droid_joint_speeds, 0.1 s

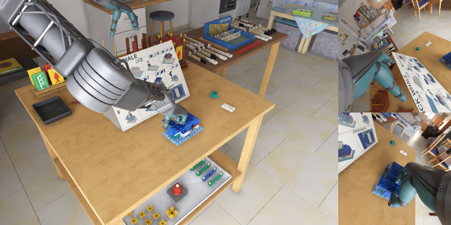R joints 22 62 -66 91 20 -30 65, 455 -367 72, -6 6 -100, 100 -5 -6, 17, tips 16 22 107, 18 64 108, 6 45 65, -10 43 57. L joints 69 17 -84 112 34 -97 88, 457 -51 379, 0 0 -100, -100 0 0, 96, tips 15 12 123, 21 -106 124, 4 -106 125, -13 -107 122. Torso joints 538. Base. Camera -53 -931 747, 51 59 -62, 76 -65 0

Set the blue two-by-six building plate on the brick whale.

[0.02, 0.02, -0.01, 0.00, 0.03, 0.01, -0.02, 0.84, 0.001, -0.017, 0.009, -0.009, 0.037, 0.019, 0.000, 0.000, 0.000, 0.000, 0.000, 0.000, 0.00, 0.00, 0.00, 0.00, 0.00, 0.00, 0.00, 0.00, 0.000, 0.000, 0.000, 0.000, 0.000, 0.000, 0.000, 0.000, 0.000, 0.000, 0.000, 0.000, 0.000, 0.000, 0.000, 0.00]
